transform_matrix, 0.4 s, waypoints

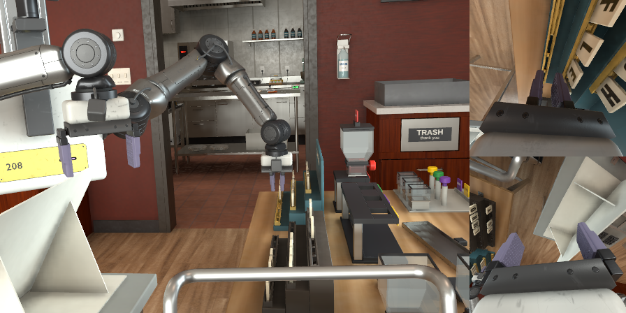R 552 45 357, 0 0 -100, 0 -100 0, 94. L 78 677 116, 0 0 -100, 57 82 0, 18. Base. Camera 1329 -110 508, -87 45 -19, 46 88 -5
right matrix: 1.000 0.000 0.000 0.552 0.000 -1.000 -0.001 0.045 0.000 0.001 -1.000 0.357; gripper: 0.094
left matrix: -0.822 0.569 0.001 0.078 0.569 0.822 0.003 0.677 0.001 0.003 -1.000 0.116; gripper: 0.018
base: 0.000 0.000 0.000

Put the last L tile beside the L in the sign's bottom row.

right matrix: 1.000 0.000 0.000 0.552 0.000 -1.000 0.000 0.045 0.000 0.000 -1.000 0.357
left matrix: -0.822 0.569 0.004 0.216 0.569 0.822 0.000 0.600 -0.003 0.002 -1.000 0.125
